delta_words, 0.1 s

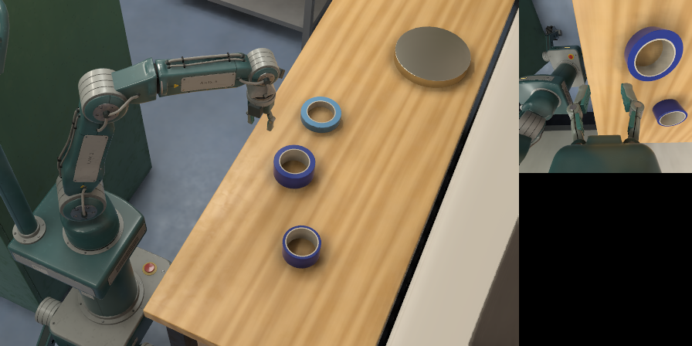R 13 1421 1145, 0 100 0, 91 1 -42, 40. Base. Camera 1570, 1 82 57, 100 -1 0

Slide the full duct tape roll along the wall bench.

R right 34 down 33 near 20 tipaway 0 B500500500
